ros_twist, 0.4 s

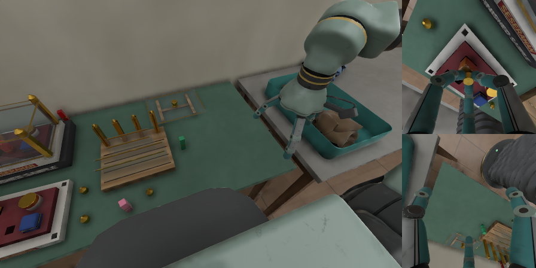R 299 -340 274, 0 0 -100, 0 100 0, 142, tips 0 -82 147, 71 41 147, -71 41 147. L 453 540 128, 0 0 -100, 95 -31 0, 14, tips 0 13 146, 13 -8 147, -14 -8 146. Base. Camera 93 -26 635, 58 -21 -79, -34 -94 0

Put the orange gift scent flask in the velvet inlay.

right_twist: {linear: {x: 0.000, y: 0.000, z: 0.000}, angular: {x: 0.00, y: 0.00, z: 0.00}}
right_gripper: {position: 0.142}
right_thumb: {thumb_x: 0.000, thumb_y: 0.000, thumb_z: 0.000}
right_index: {index_x: 0.000, index_y: 0.000, index_z: 0.000}
right_middle: {middle_x: 0.000, middle_y: 0.000, middle_z: 0.000}
left_twist: {linear: {x: 0.000, y: 0.001, z: -0.014}, angular: {x: 0.00, y: 0.00, z: 0.00}}
left_gripper: {position: 0.000}
left_thumb: {thumb_x: 0.000, thumb_y: 0.000, thumb_z: 0.000}
left_index: {index_x: 0.000, index_y: 0.000, index_z: 0.000}
left_middle: {middle_x: 0.000, middle_y: 0.000, middle_z: 0.000}
cmd_vel: {linear: {x: 0.000, y: 0.000}, angular: {z: 0.000}}
